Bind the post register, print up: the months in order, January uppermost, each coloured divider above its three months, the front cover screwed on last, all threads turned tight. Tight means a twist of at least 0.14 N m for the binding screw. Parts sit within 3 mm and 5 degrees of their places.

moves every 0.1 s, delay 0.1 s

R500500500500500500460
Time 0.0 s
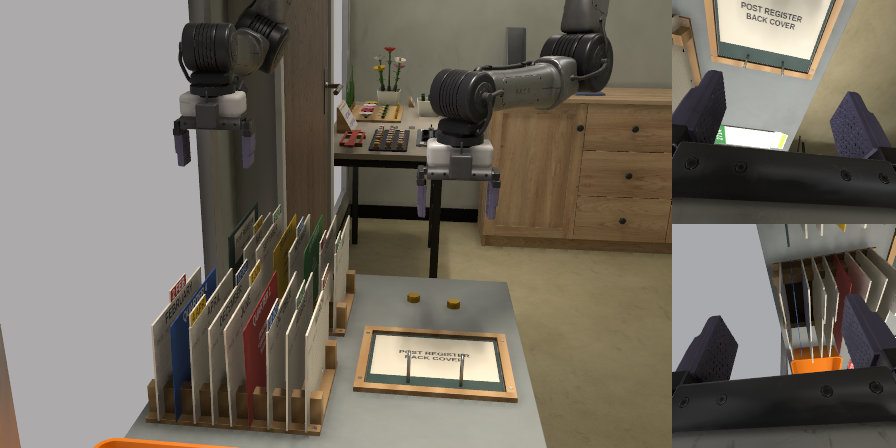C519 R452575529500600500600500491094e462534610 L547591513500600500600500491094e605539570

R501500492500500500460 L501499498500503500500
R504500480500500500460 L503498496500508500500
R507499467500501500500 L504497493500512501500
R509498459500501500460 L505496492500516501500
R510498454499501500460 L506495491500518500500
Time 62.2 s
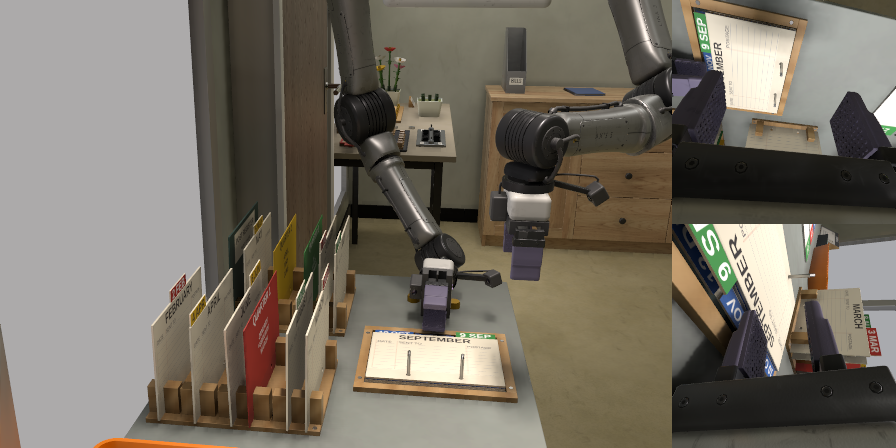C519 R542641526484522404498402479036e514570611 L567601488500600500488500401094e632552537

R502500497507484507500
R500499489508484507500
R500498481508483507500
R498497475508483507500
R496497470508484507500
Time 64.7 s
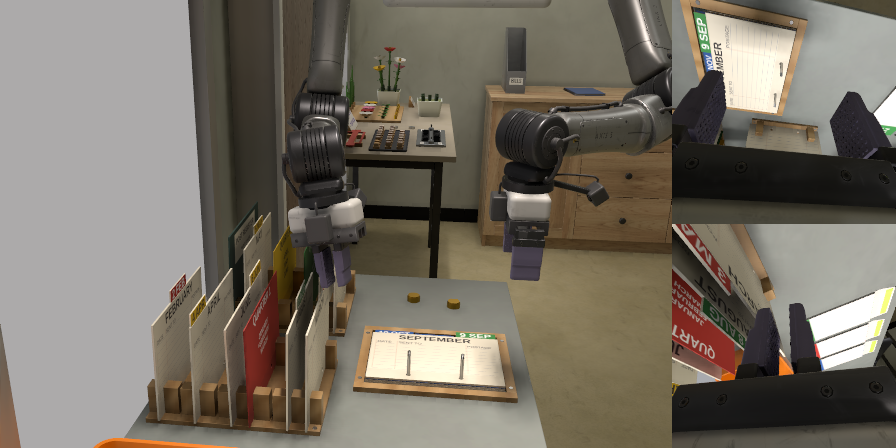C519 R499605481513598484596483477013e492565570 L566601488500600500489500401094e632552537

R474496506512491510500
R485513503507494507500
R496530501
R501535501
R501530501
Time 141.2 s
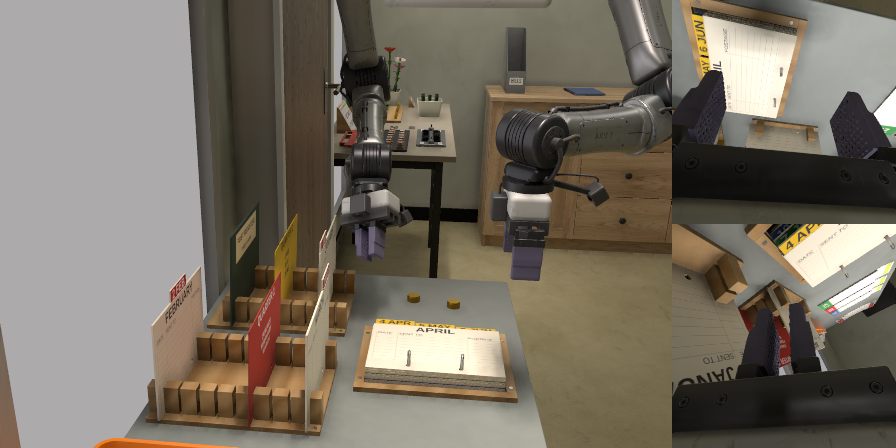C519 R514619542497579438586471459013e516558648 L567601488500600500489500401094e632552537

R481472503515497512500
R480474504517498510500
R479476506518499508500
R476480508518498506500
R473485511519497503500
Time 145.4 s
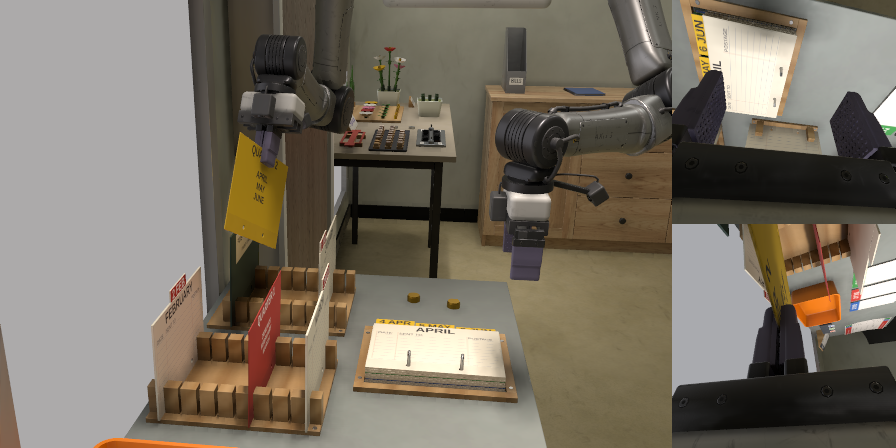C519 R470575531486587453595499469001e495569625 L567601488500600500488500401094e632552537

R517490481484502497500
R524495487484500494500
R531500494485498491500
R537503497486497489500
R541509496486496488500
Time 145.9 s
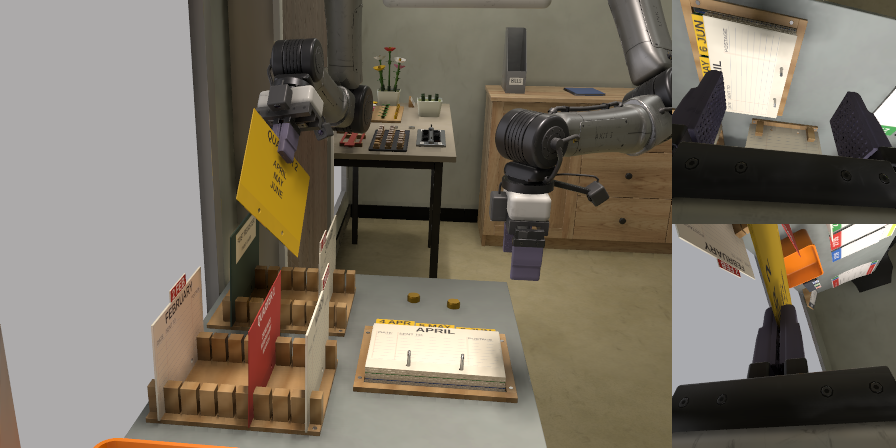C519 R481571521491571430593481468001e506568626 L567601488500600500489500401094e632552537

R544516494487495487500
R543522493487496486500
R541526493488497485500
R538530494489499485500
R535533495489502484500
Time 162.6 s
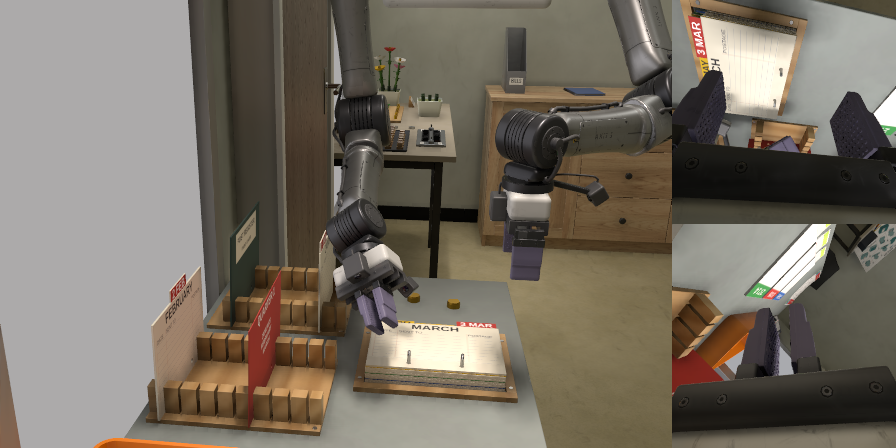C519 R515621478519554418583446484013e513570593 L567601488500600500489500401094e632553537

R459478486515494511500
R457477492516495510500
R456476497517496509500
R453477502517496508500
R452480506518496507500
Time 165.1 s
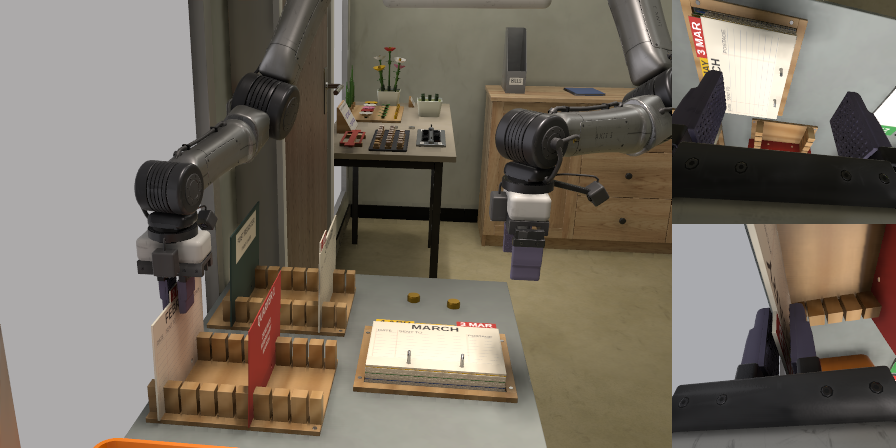C519 R442619488500600500599500488013e469558564 L567601488500600500489500401094e632553537

hold
hold
hold
hold
R500499500
R500490500498500500500
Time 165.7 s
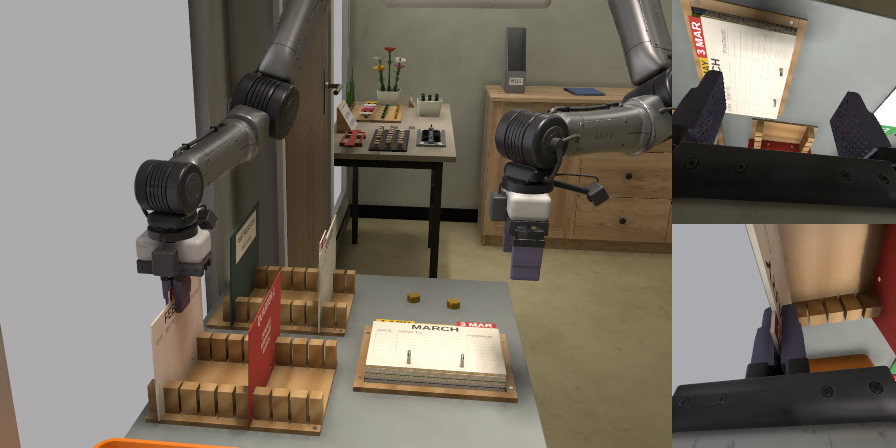C519 R442619488500600500599500488002e469558564 L566601488500600500488500401094e632553537

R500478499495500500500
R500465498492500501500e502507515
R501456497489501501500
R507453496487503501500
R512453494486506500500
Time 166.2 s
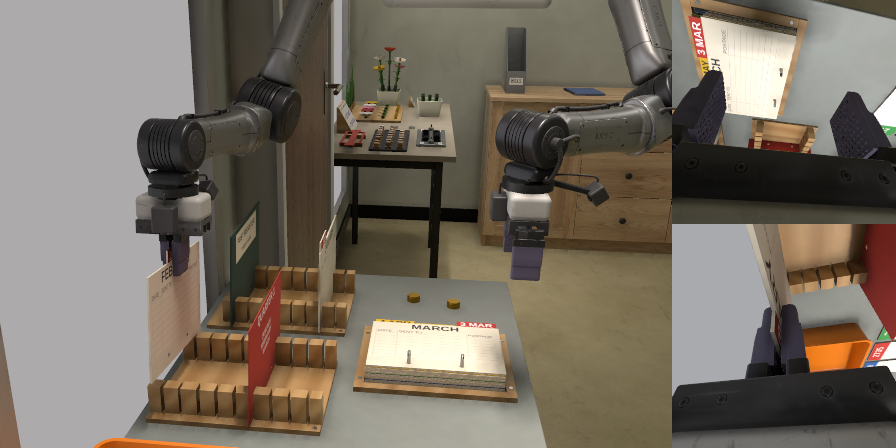C519 R443602488498599486599500487002e469560571 L567601488500600500489500401094e632553537

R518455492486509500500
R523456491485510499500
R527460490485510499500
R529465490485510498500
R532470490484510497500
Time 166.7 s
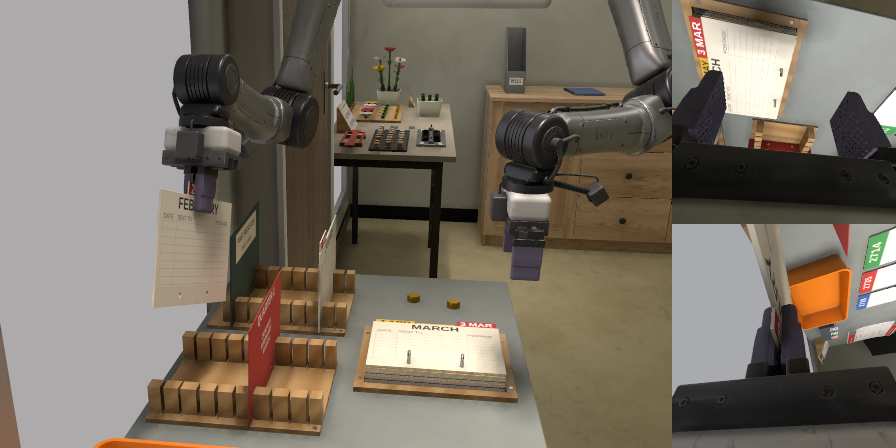C519 R454579483494592460596493471002e477565575 L566601488500600501489501401094e632553537

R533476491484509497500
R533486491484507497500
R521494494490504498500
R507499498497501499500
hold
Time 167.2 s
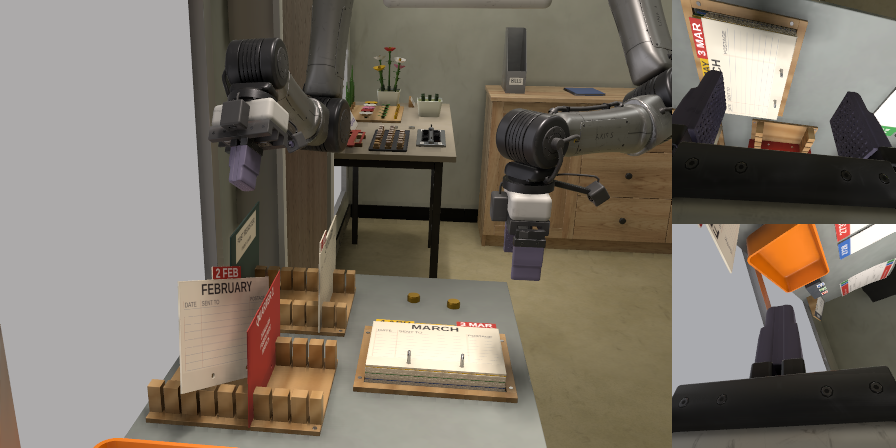C519 R469570480492580440591481462000e492568578 L567601488500600500489501401094e632553537

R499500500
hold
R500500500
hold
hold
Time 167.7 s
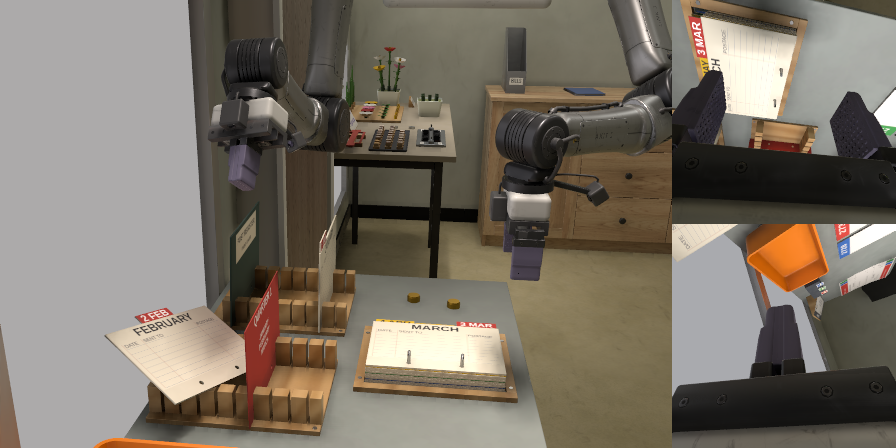C519 R469570479493580440591481463000e492568578 L566601488500600500489500401094e632553537

hold
hold
R499502501500500500540
R496510505503500499540
R493519511506500497540
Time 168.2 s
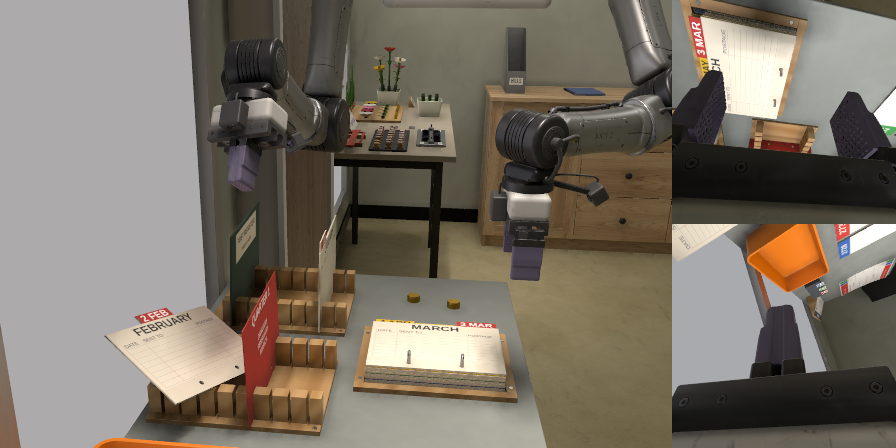C519 R468571480493580441591481463000e492568578 L567601488500600500489500401094e632553537

R489528516507501497540
R487534519507501497540
R486538521507500497540
R484540521508500497540
R483541522508500497540
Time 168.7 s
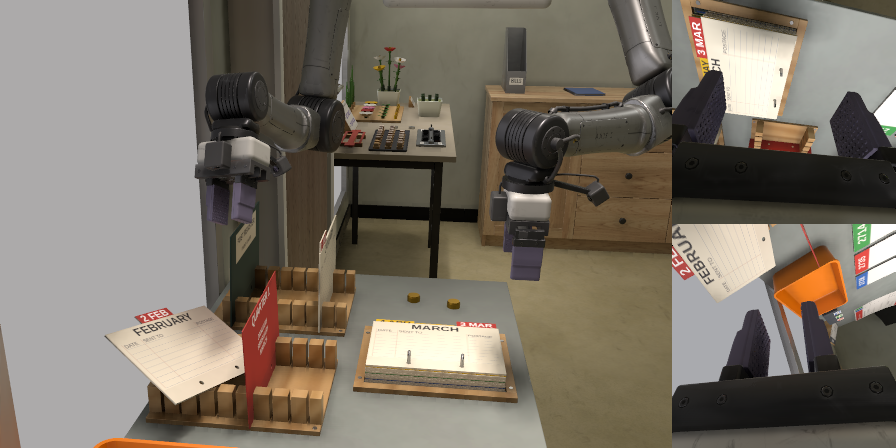C519 R462588489497588452589481459035e489569585 L567601488500600500489500401094e632553537

R484541522507501497540
R485542522507501497540
R486542520507500497536
R488540515507500497500
R490538510508500497500
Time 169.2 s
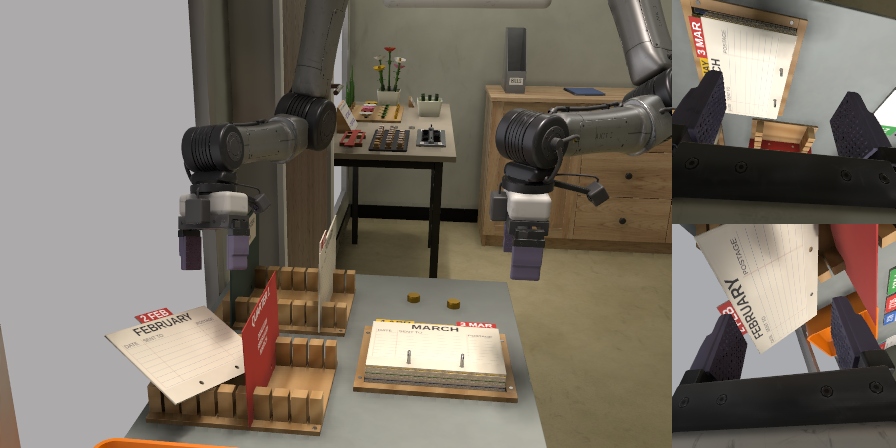C519 R453611500502593465588481456080e485570592 L567601488500600500489500401094e632553537

R494532505508501497500
R497524502507501497500
R499514501
hold
hold
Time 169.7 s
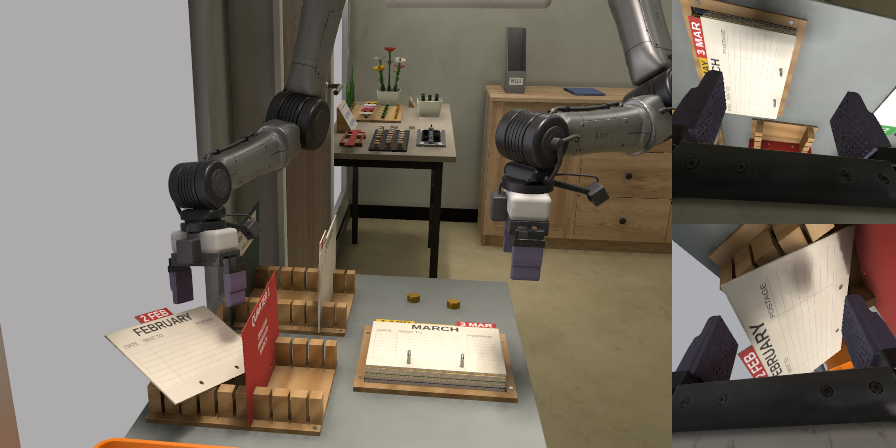C519 R451624502506597475587482454094e482569588 L567601488500600500489500401094e632553537

hold
R500507498
R500515497
R501518496
R501518495
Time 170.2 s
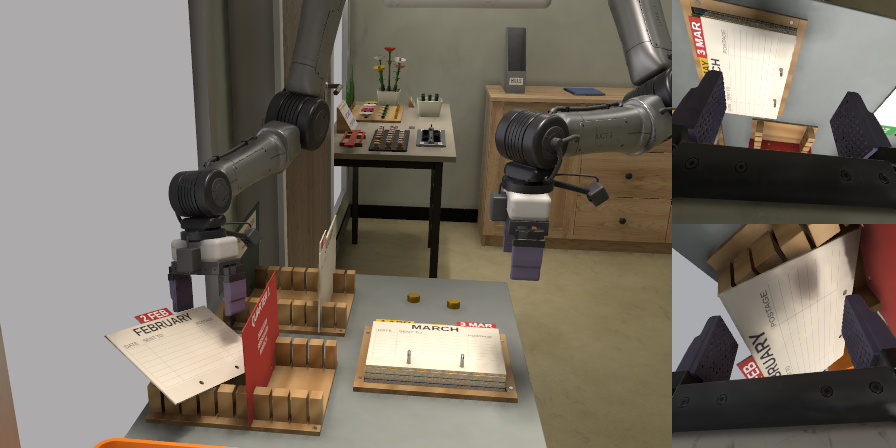C519 R451628502506597475587482454094e482568587 L567601488500600500489500401094e632553537

R501515496
R500510497
R500506499
hold
hold
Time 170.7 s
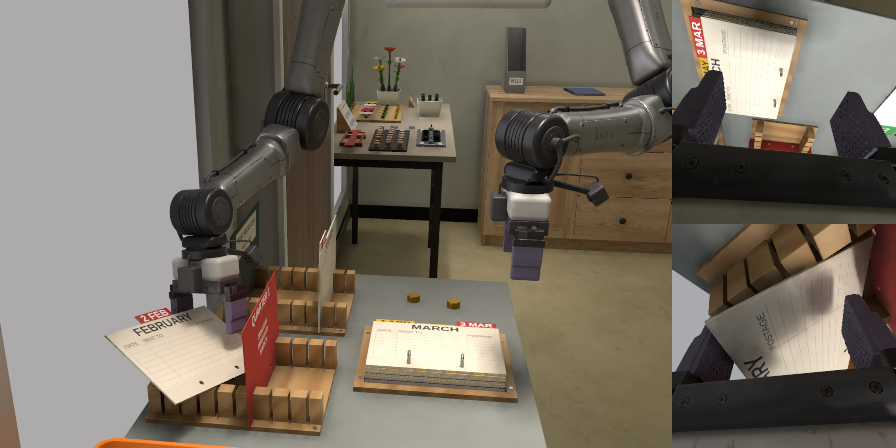C519 R451634500506597475587482454094e481568583 L567601488500600500488500401094e632553537

R500499500500500500497
R500500500500500500496
hold
R500500500500500500497
hold
R500500500500500500497
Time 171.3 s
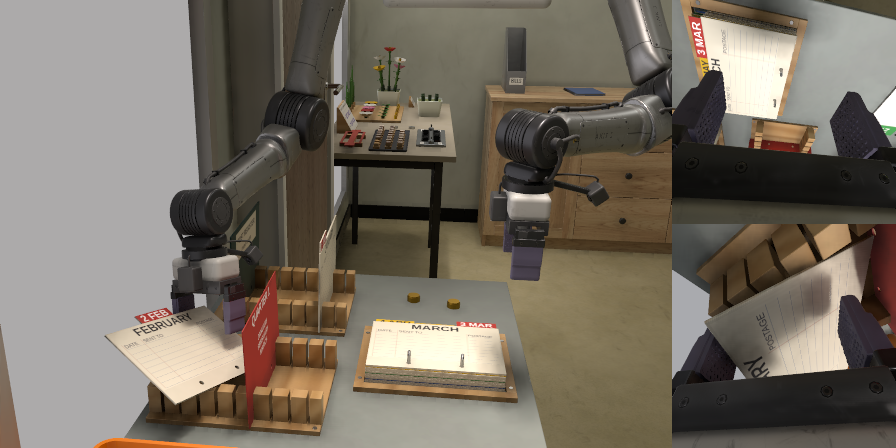C519 R451634500506597475587482454088e481568583 L567601488500600500489500401094e632553537

hold
R500500500500500500497
hold
R500500500500500500497
hold
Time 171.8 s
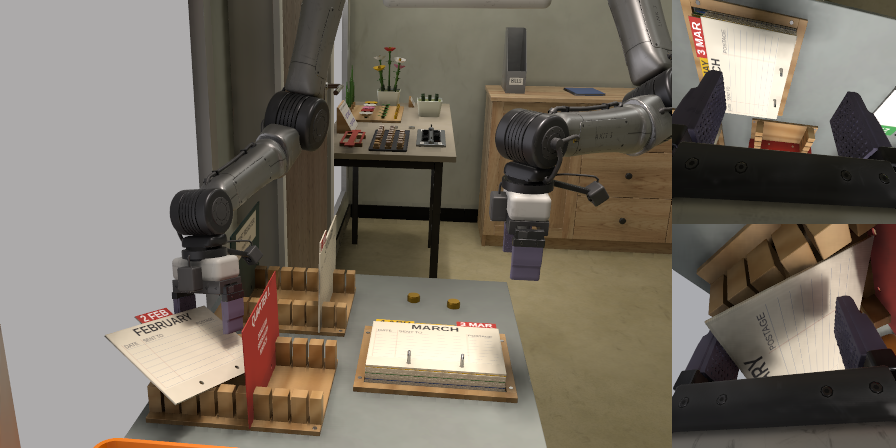C519 R451634500506597475587482453079e481568583 L566601488500600500488500401094e632553537

R501500500500500500497
hold
R501500500500500500497
hold
R500500499500500500497
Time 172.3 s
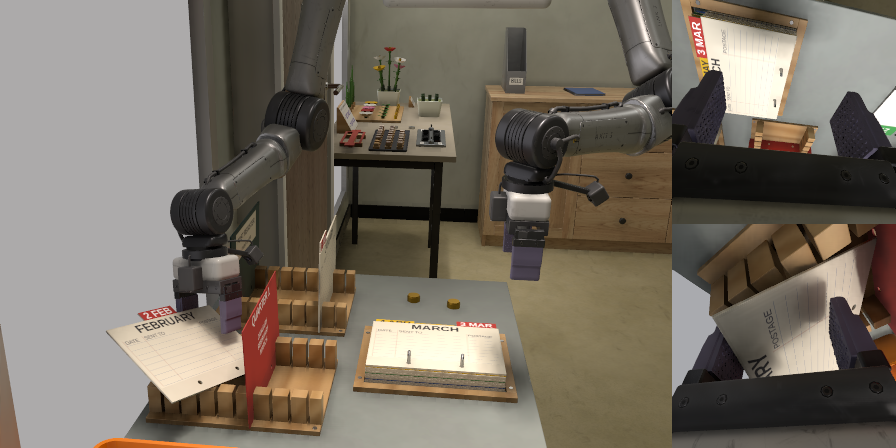C519 R451634500506597475587482453073e481568583 L567601488500600500489500401094e632553537

hold
R500500499500500500497
hold
R501500500500499500497
hold
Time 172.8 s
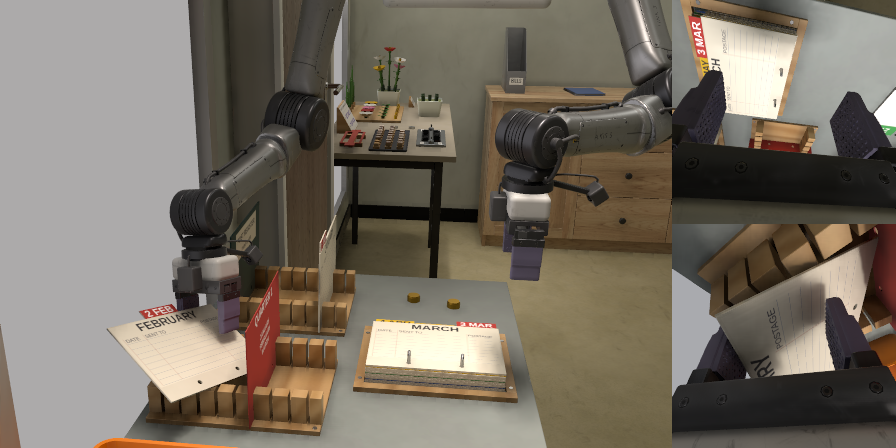C519 R451634500506597475587483453064e481568583 L566601488500600500488500401094e632553537

R501500500500500500497
hold
R500500499500500500497
hold
R500500500500500500497
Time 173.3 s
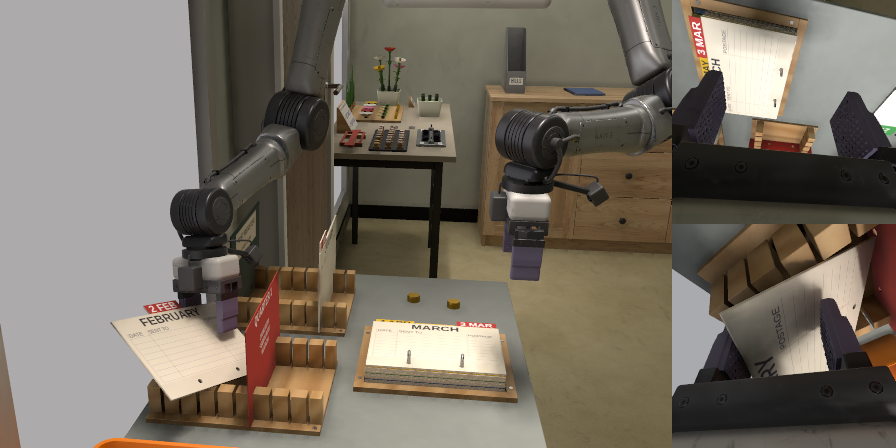C519 R451634500506597475587482454059e481568583 L566601488500600500489500401094e632553537

hold
R501501500500500500497
hold
R501500499500500500497
hold
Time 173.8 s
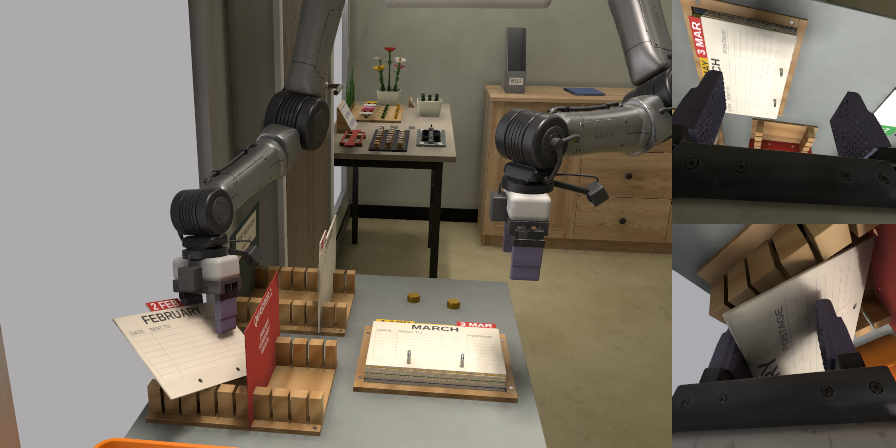C519 R451634500506597475587483453050e481568583 L566601488500600500488500401094e632553537

R500500499500500500497
R500500500
R500500500501500500497
hold
hold
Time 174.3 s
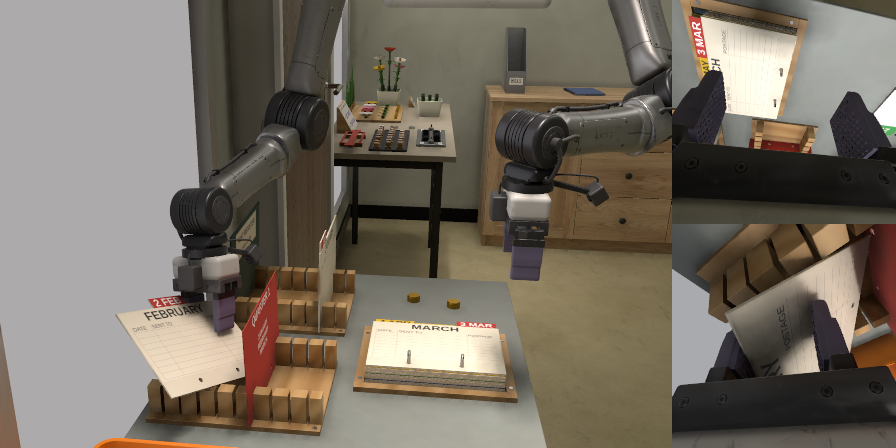C519 R451634500506597475587482453046e481568583 L566601488500600500489500401094e632553537

R500502500500500500497
hold
hold
R501500500501500501497
R501498500
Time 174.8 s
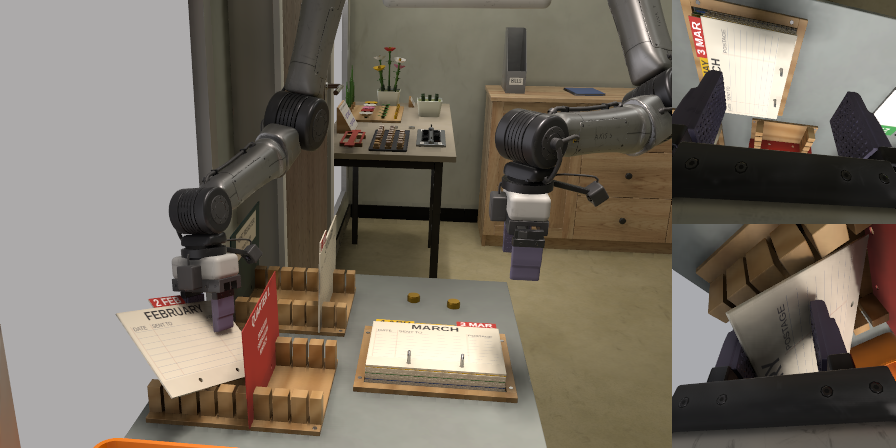C519 R451634500507596474587481454044e481568583 L566601488500600500489500401094e632553537

R502496500501500501497
R504492500
R505491500501500501497
R506490499
R507490498500500500497
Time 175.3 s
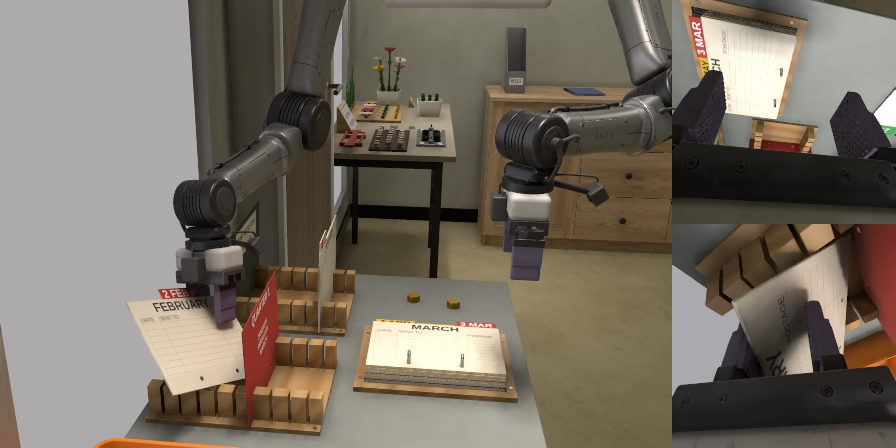C519 R453630500506597475587483454037e482568585 L567601488500600500489500401094e632553537

R505493498
R502498499500500500497
hold
R500500500500500500497
hold
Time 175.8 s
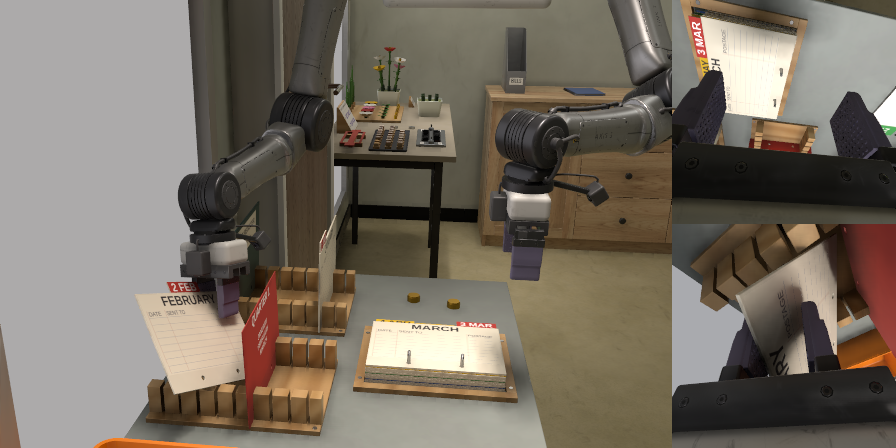C519 R455628500506597475587483454028e483568585 L566601488500600500488500401094e632553537

R500500500500500500497
hold
R500500500500500500505
R500499500
R501496499
R504494499500501500500
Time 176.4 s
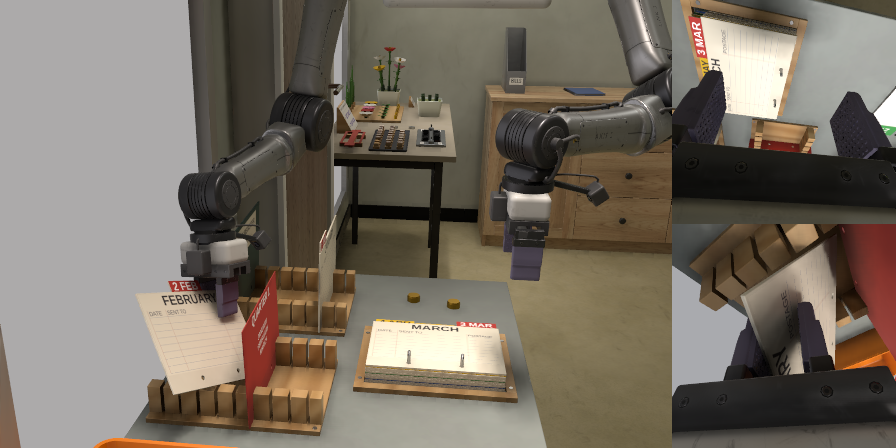C519 R455627500506596475587482454026e483568585 L567601488500600500489500401094e632553537

R506492498499500499500
R508491498499500498500
R509490497499500497500
R510490496498499497500
R511490495498499497500
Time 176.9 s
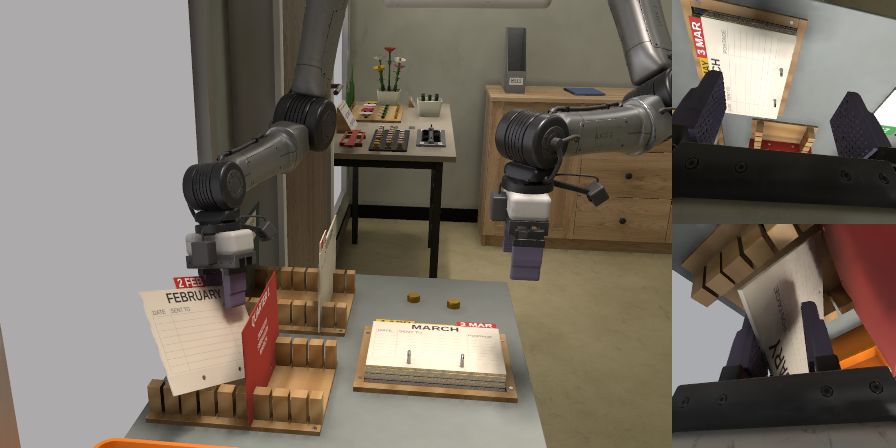C519 R458623499509596473586479454031e485569586 L566601488500600500489500401094e632553537

R511491496499499497500
R510493496499499497500
R508495496498500498500
R506497497499500498500
R504498499
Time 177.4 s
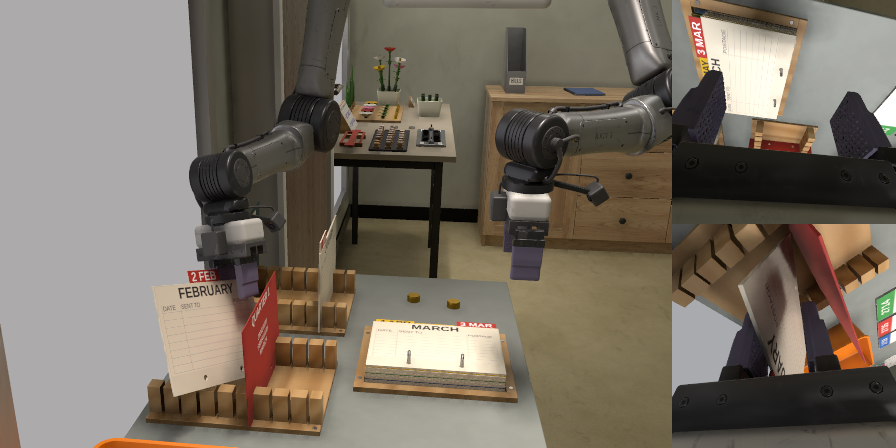C519 R464618496514595470586474456031e487569586 L566601488500600500489500401094e632553537

hold
hold
R500501500500500500495
hold
hold
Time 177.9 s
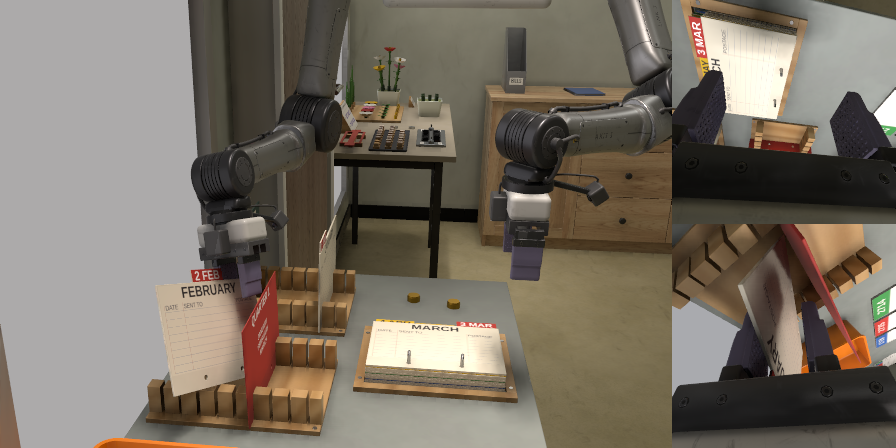C519 R465618496515594470586473456031e488569586 L567601488500600500489500401094e632553537

hold
R500500500500500500495
hold
R500500500500500500495
hold
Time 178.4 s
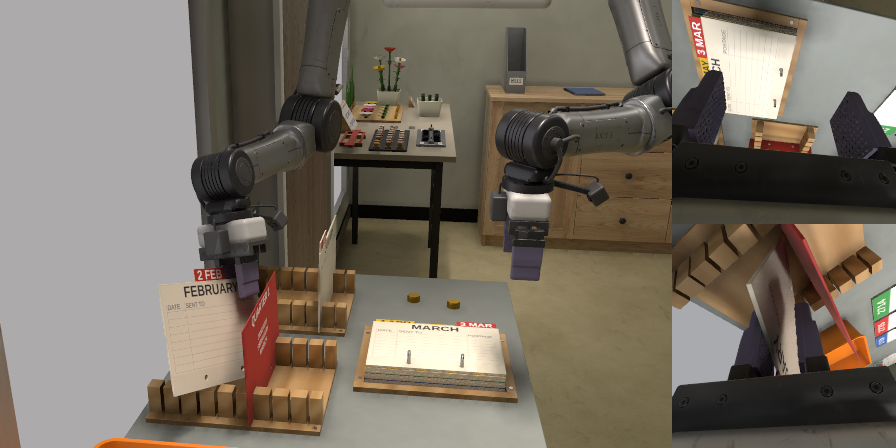C519 R465618496515594470586473456017e488569586 L567601488500600500489500401094e632553537

R500500500500500500495
hold
R500500500500500500497
hold
R500500499500500500497
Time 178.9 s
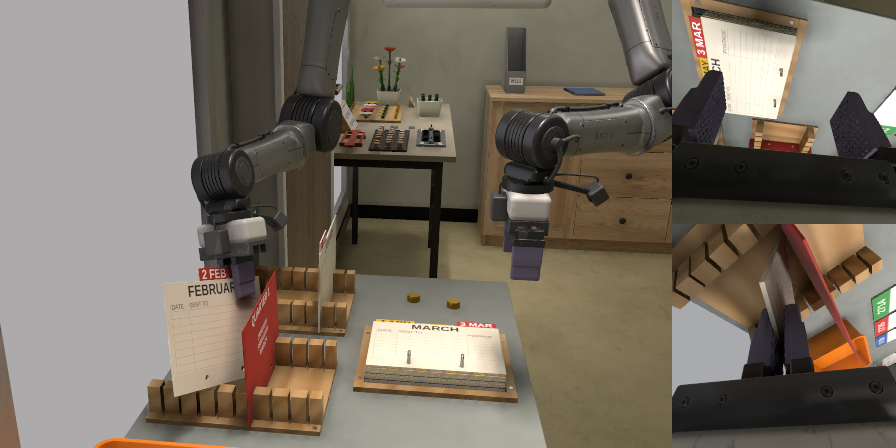C519 R465618496515594470586473456007e488569586 L567601488500600500489500401094e632553537

hold
R499500500
hold
hold
R498491501
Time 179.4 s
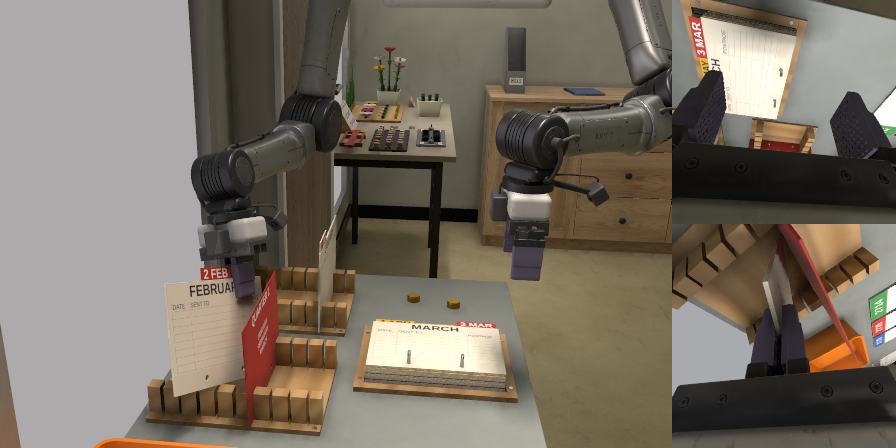C519 R465618496516594470586472457003e488569586 L567601488500600500489500401094e632553537

R496480501
R496467499499500500500
R496459498497500500500
R496454497496500500500
R496452497496500499500
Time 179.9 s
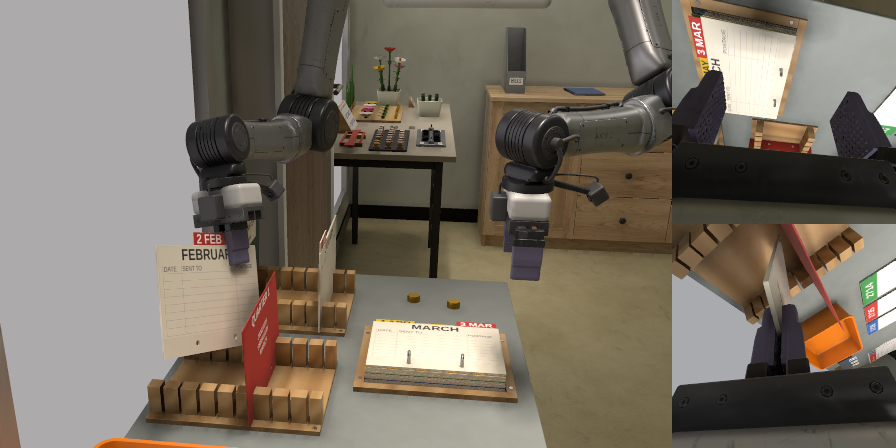C519 R463603496515594468586472457003e486569586 L567601488500600500488500401094e632553537

R497455496494501501500
R500462495492503504500
R505471495491504507500
R509478494489505508500
R513485494488505507500e522504509
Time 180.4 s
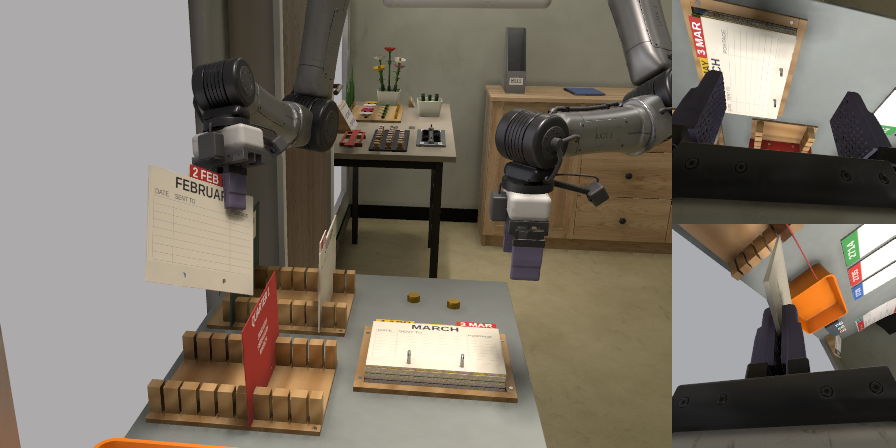C519 R463582493506589455586472457003e486569586 L567601488500600500489500401094e632553537

R518491494487504506500
R522498495486503504500
R525504496486503502500
R529509497486501500500
R532513498485499498500
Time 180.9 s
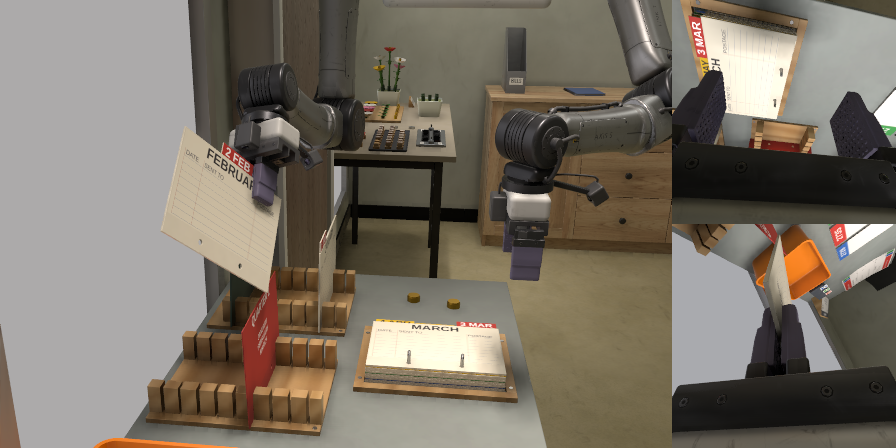C519 R475580491496575434585467458003e499571593 L566601488500600500488500401094e632552537

R534517500485499495500
R536520502486498493500
R538522503486497490500
R539524505487498488500
R540526507488499487500
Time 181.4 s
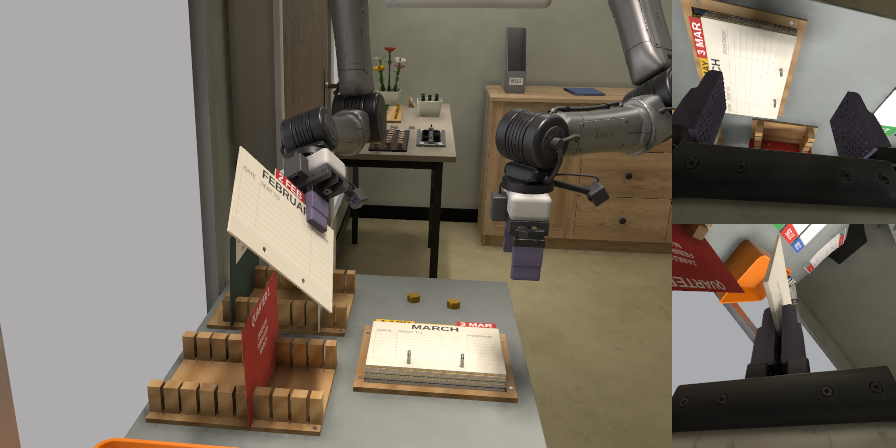C519 R494590491507555417580447472003e511571607 L567601488500600500489500401094e632552537

R541527508490500486500
R541527510491502484500
R542527511492503483500
R542528512494504483500
R541527512496506483500
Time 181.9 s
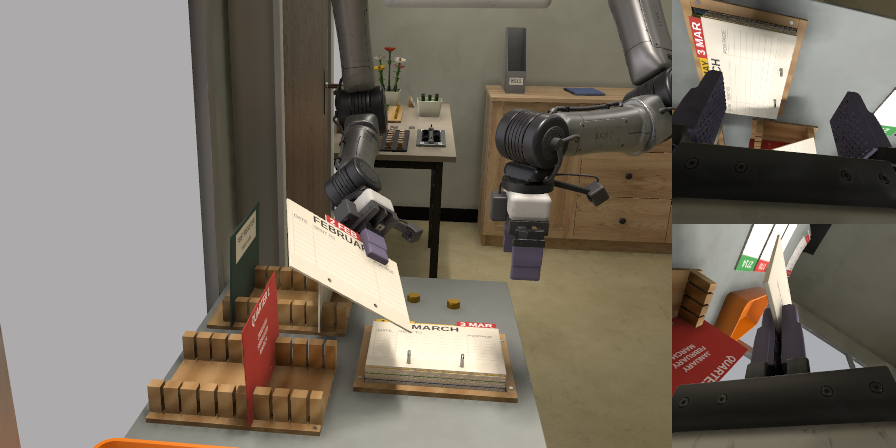C519 R517605497517536408560422481003e513569618 L567601488500600500489500401094e632552537

R540527513498508483500
R540526514498509484500
R537525514498509484500
R534524514498510485500
R532522514497510486500
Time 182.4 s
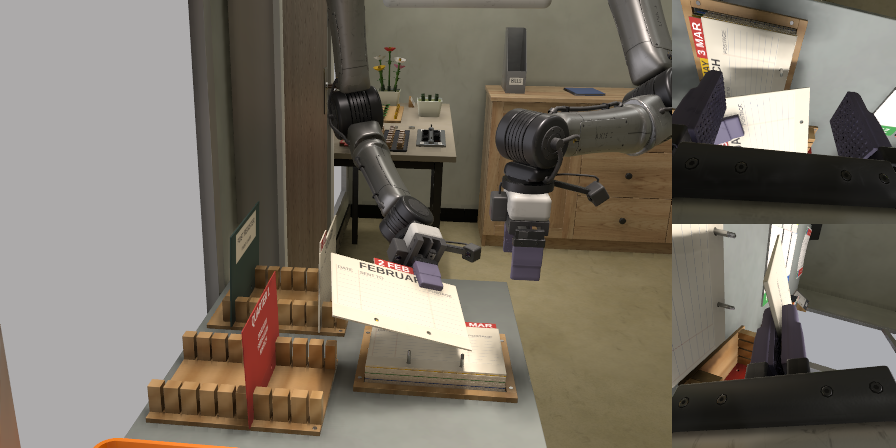C519 R538620504512527404530407477003e509570618 L567601488500600500489500401094e632552537

R531520514496510486500
R525518513495509488500
R522515511495508489500
R518512509495506491500
R513508507496504493500
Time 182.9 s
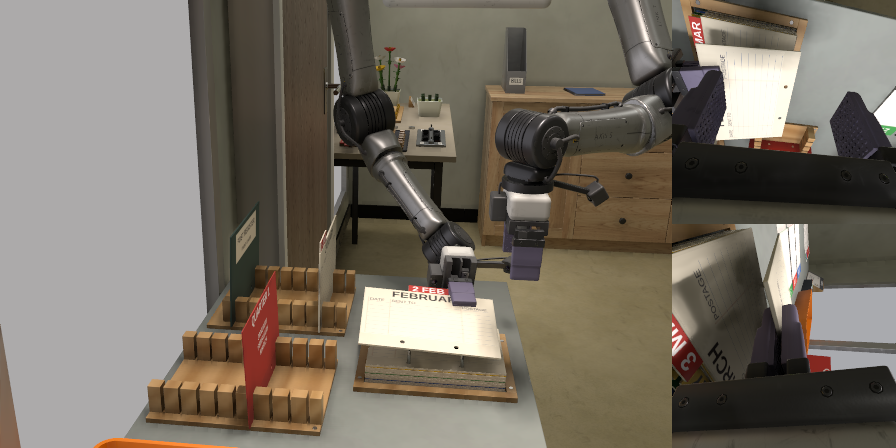C519 R553630511500518402503402482003e514570609 L566601488500600500488500401094e632553537

R506504504498502497500
R502502501499501499500
hold
hold
R500503500
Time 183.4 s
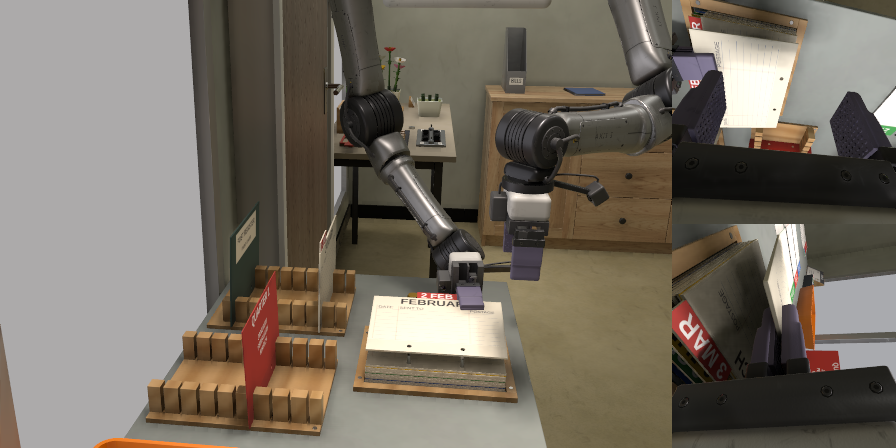C519 R556632513498515401498401486003e517570604 L567601488500600500489500401094e632553537

R500507501500500501500
R500509500
R500509500
R500509500
R500508500
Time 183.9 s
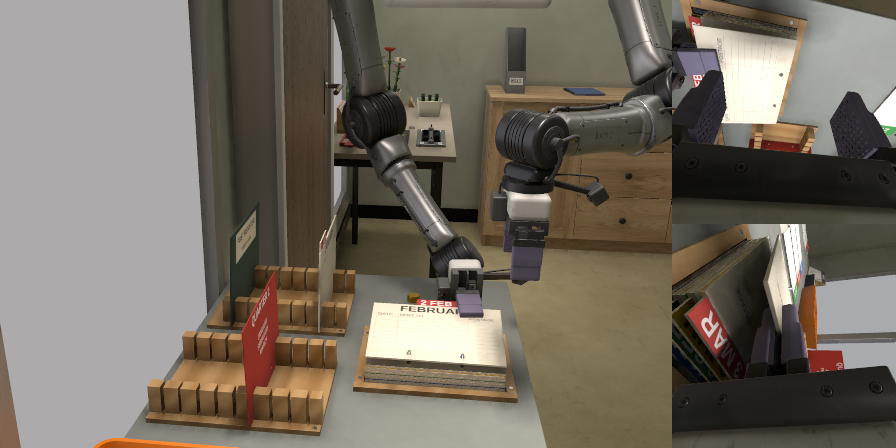C519 R556636513498514401498401486003e518570601 L567601488500600500489500401094e632553537

hold
hold
hold
R500500500500500500511
hold
hold
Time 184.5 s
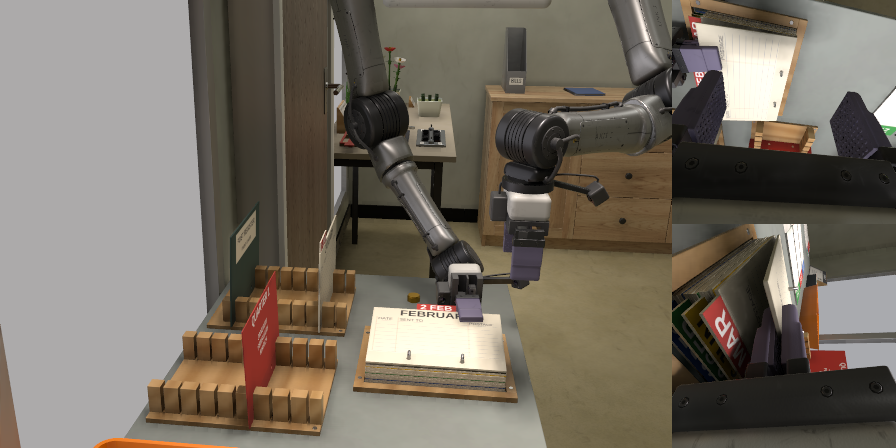C519 R556637513498515401498401485003e519570598 L567601488500600500489500401094e632553537

hold
hold
hold
R500500505500500500506
R502500514
R504500527
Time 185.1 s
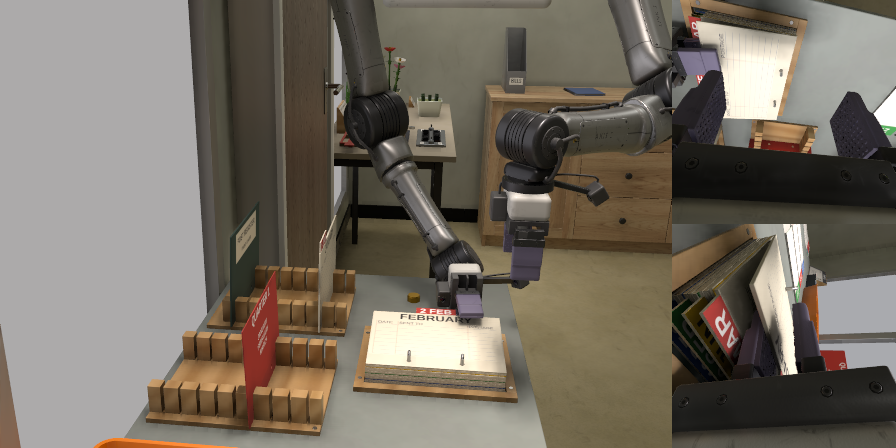C519 R556637514498514401498401486020e519570599 L567601488500600500489500401094e632553537

R505500539
R505499542502498502500
R505499537504493505500
R504500530506490508495
R502500524508488510500
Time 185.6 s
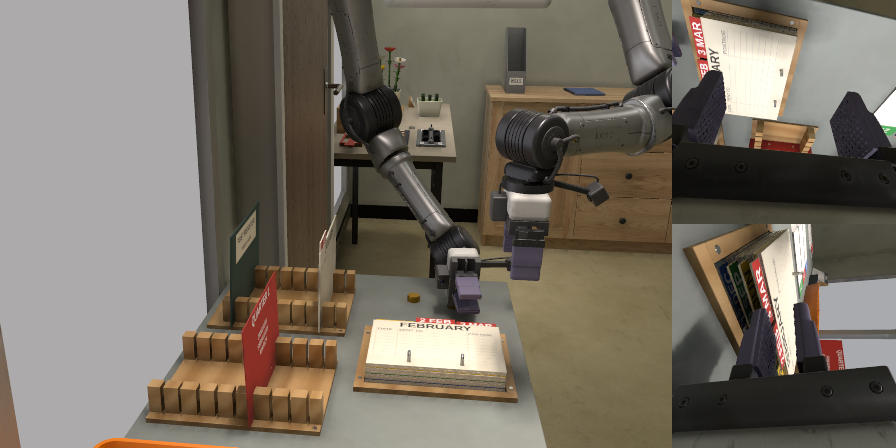C519 R558637532502518402502402482020e516569615 L567601488500600501488501401094e632552537

R501499519509487511500
R499498514509487511500
R496498510509487510500
R495497508509486510500
R493497506508486510500
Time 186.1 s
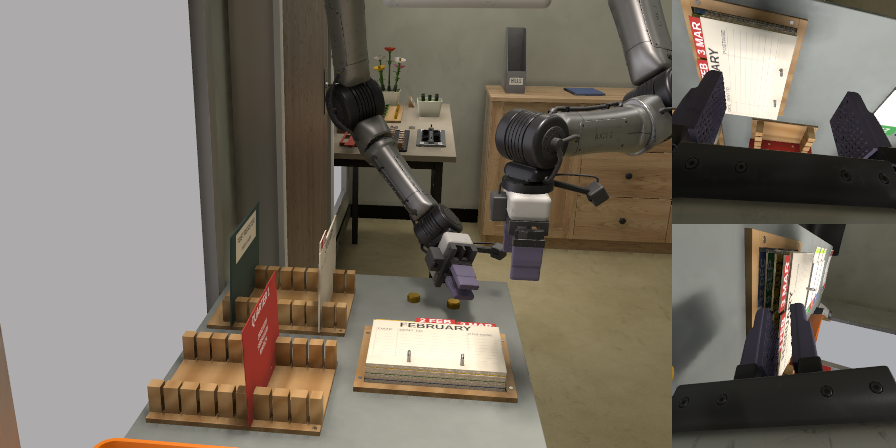C519 R558636542519536409527409470015e509566631 L567601488500600500488500401094e632552537

R492497504508486510500
R490496502507486510500
R488496501507485510500
R486495500507485510500
R484495500508485510500
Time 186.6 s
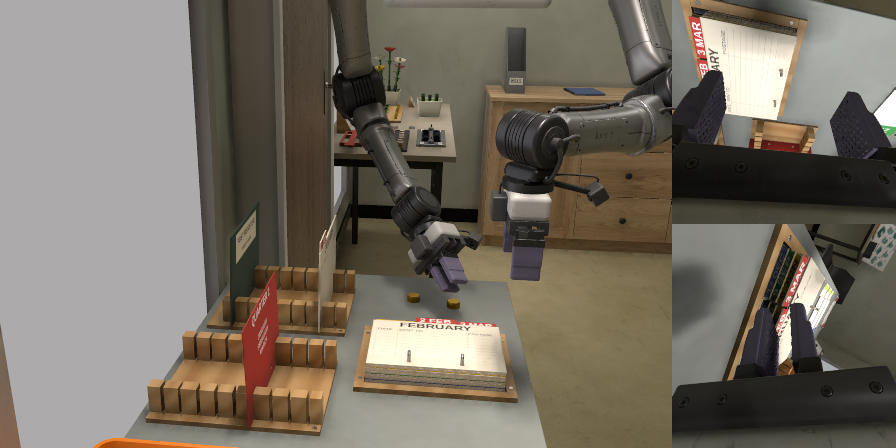C519 R553634544534553422553421469015e512562641 L567601488500600500489500401094e632552537

R481494500509486510500
R478492498509487510500e513498500
R476491498510488511500e509500497
R475489499511489512500
R472487500512491512500
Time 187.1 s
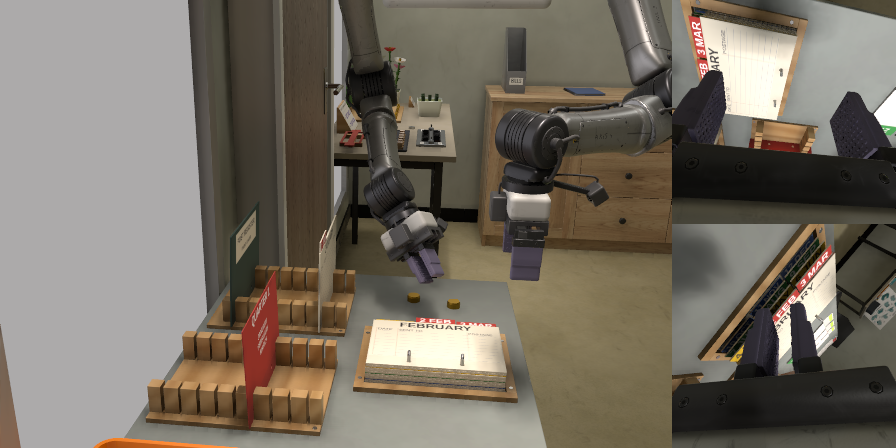C519 R542630543539572442574438474015e519560643 L567601488500600500488500401094e632553537

R469485501512492512500
R466482502512492513500
R463479504512493513500
R461476508512493513500
R460474511513493513500
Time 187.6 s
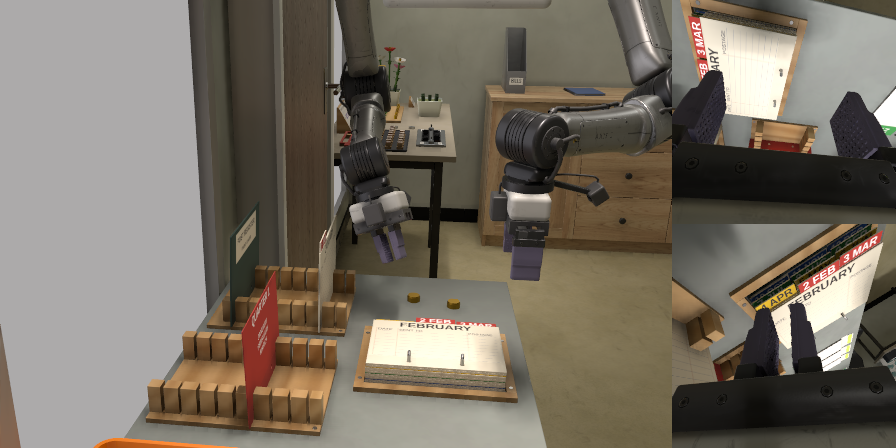C519 R524621544527590466590464476015e515562640 L567601488500600500489500401094e632553537

R460472513513493513500
R461472515513493512500
R463474516513492512500
R467478515513492511500
R477494511510494508500
